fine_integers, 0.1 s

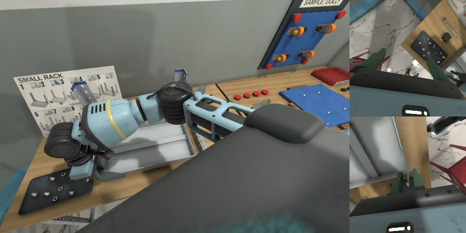R 413 111 77, -8 2 -100, -94 32 9, 26. L 407 419 241, 34 8 -94, 25 -97 1, 110. Base. Head -32 49. Camera 130 -41 576, 56 -35 -75, -53 -85 0
41259,11130,7675,17937,-25103,-1038,2571,40684,41861,24146,-30311,-3905,-5415,11000,0,0,0,-5598,8499

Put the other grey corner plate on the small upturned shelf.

41257,11130,7976,17946,-25114,-1021,2571,40656,41854,24177,-30308,-3906,-5424,11000,-1,-9,0,-5592,8499
